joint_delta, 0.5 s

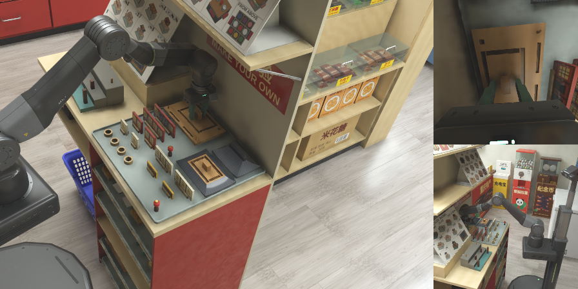R joints 5 65 43 0 71 95, 748 -127 45, 0 0 -100, -99 17 0, 42. Torso joints 487. Base. Camera -240 -1009 1179, 57 44 -69, 70 -70 12

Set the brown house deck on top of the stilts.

R501499501504497501460
